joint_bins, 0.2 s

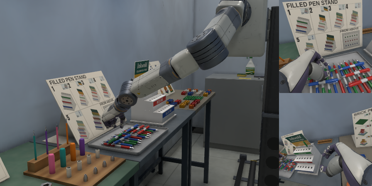R joints 14 97 -56 129 -119 -6 -104, 390 -249 1072, 5 82 -57, 99 -11 -8, 30, tips 15 24 124, 24 69 126, 7 69 125, -10 40 66, -22 39 60. L joints 5 67 -34 86 108 -23 -8, 488 398 889, 2 -52 -85, -100 -7 2, 7, tips 15 -31 124, 15 -63 126, 7 -44 74, -10 -40 66, -21 -39 59. Torso joints 845. Base. Camera -65 1373 1221, 41 -89 -17, -91 -42 -1

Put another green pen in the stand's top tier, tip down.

128 128 128 128 128 128 128 82 128 128 128 128 128 128 128 128 128 128 128 128 128 128 128 125 121 137 115 138 120 105 18 128 128 128 128 128 128 128 128 128 128 128 128 128 128 128 128 128 128 128
